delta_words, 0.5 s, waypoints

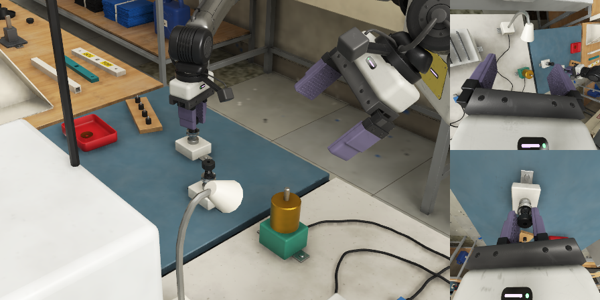R -65 606 1120, 0 100 0, -55 0 -84, 25. L 129 338 634, -68 73 4, -32 -34 89, 94. Base. Camera 1490, 1 52 85, 100 -1 0

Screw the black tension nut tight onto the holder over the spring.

R right 0 cw 22 close 25 L right 0 B500500500
